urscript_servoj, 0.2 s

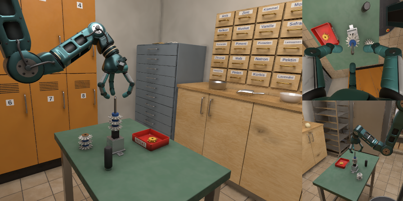R joints -1 4 121 -30 -95 -141, 420 -52 238, 1 -1 -100, -65 76 -1, 59, tips 0 -37 143, 33 19 144, -33 19 144. Torso joints 811. Base. Camera 25 -658 391, 68 69 -23, 72 -69 4
servoj([-0.0105, 0.0661, 2.1119, -0.5216, -1.6595, -2.4572])
rq_move(154)
set_thumb([0.000, -0.037, 0.143])
set_index([0.033, 0.019, 0.144])
set_middle([-0.033, 0.019, 0.144])
set_torso([0.811])
set_base([0.000, 0.000, 0.0000])

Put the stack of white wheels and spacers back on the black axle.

servoj([-0.0481, 0.0334, 2.1436, -0.6017, -1.7368, -2.3325])
rq_move(147)
set_thumb([0.000, -0.039, 0.146])
set_index([0.034, 0.020, 0.147])
set_middle([-0.035, 0.020, 0.147])
set_base([0.000, 0.000, 0.0002])
